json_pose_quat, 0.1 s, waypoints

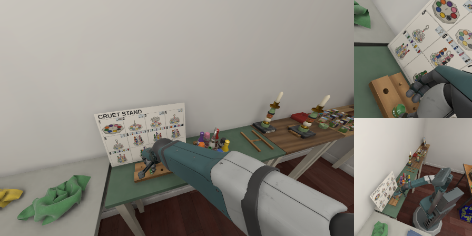R 261 479 71, 0 0 -100, 41 91 0, 30, tips 15 24 125, 24 69 125, 6 69 125. Base. Camera 19 214 571, 74 38 -55, 46 -89 0
{"arm": {"position": [0.261, 0.479, 0.071], "rotation": [0.001, 0.211, 0.977, 0.001], "gripper": 0.030, "thumb": [0.015, 0.024, 0.125], "index": [0.024, 0.069, 0.125], "middle": [0.006, 0.069, 0.125]}, "base": [0.000, 0.000, 0.000]}

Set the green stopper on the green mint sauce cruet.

{"arm": {"position": [0.262, 0.480, 0.052], "rotation": [0.002, 0.212, 0.977, 0.000], "gripper": 0.031, "thumb": [0.014, 0.024, 0.125], "index": [0.024, 0.069, 0.126], "middle": [0.007, 0.069, 0.125]}, "base": [0.000, 0.000, 0.001]}
